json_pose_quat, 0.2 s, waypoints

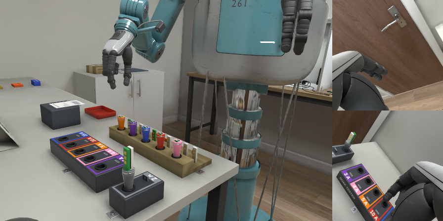R 385 -297 193, 1 4 -100, 100 -9 1, 27, tips 15 15 125, 15 70 126, 6 44 74. L 464 92 310, 0 0 -100, -100 0 0, 96, tips 15 12 123, 21 -106 124, 4 -106 125. Base. Camera 947 70 313, -89 -36 -28, -39 92 4
{"right": {"position": [0.385, -0.297, 0.193], "rotation": [0.012, -0.737, -0.676, -0.018], "gripper": 0.027, "thumb": [0.015, 0.015, 0.125], "index": [0.015, 0.070, 0.126], "middle": [0.006, 0.044, 0.074]}, "left": {"position": [0.464, 0.092, 0.310], "rotation": [0.001, 0.707, -0.707, 0.000], "gripper": 0.096, "thumb": [0.015, 0.012, 0.123], "index": [0.021, -0.106, 0.124], "middle": [0.004, -0.106, 0.125]}, "base": [0.000, 0.000, 0.000]}

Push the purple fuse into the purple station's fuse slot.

{"right": {"position": [0.344, -0.274, 0.163], "rotation": [0.024, -0.765, -0.643, -0.036], "gripper": 0.014, "thumb": [0.015, 0.025, 0.125], "index": [0.015, 0.062, 0.125], "middle": [0.006, 0.044, 0.075]}}
